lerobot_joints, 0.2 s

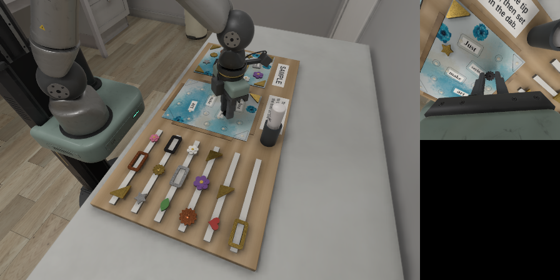R joints -32 18 -22 110 8 53 -38, 484 103 60, 0 0 -100, 69 -72 0, 23. Torso joints 370. Camera 592 -349 503, -21 59 -78, 94 34 1
{"j1.pos": -31.5, "j2.pos": 18.1, "j3.pos": -21.8, "j4.pos": 110.4, "j5.pos": 8.3, "j6.pos": 53.0, "j7.pos": -38.1, "grip.pos": 21, "t1.pos": 369.6}

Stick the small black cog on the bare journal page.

{"j1.pos": -36.3, "j2.pos": 16.3, "j3.pos": -19.8, "j4.pos": 112.7, "j5.pos": 6.9, "j6.pos": 52.1, "j7.pos": -32.5, "grip.pos": 15, "t1.pos": 369.6}
